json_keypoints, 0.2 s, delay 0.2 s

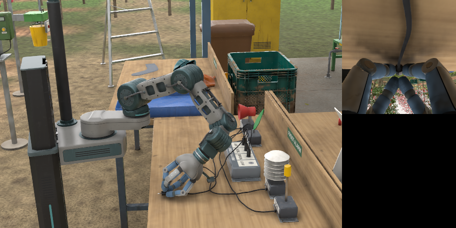R 257 -377 30, -74 8 -67, -56 -64 53, 10, tips 0 -20 156, 20 0 156, 0 9 152, -10 0 152. Base. Camera -72 -1852 847, 22 92 -33, 97 -25 -4
{"arm": {"points": [345.4, -387.2, 111.1, 265.4, -367.5, 22.6, 248.8, -386.8, 38.4], "thumb": [0.0, -19.6, 156.1], "index": [20.0, 0.0, 156.3], "middle": [0.0, 9.3, 152.0], "ring": [-10.4, 0.0, 152.4]}, "base": [0.0, 0.0, 0.000]}

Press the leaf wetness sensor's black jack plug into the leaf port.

{"arm": {"points": [364.8, -372.1, 194.8, 306.8, -358.2, 90.2, 293.1, -370.4, 98.1], "thumb": [0.0, -8.2, 150.9], "index": [1.1, 0.0, 146.7], "middle": [0.0, 0.5, 147.2], "ring": [-1.8, 0.0, 147.6]}}
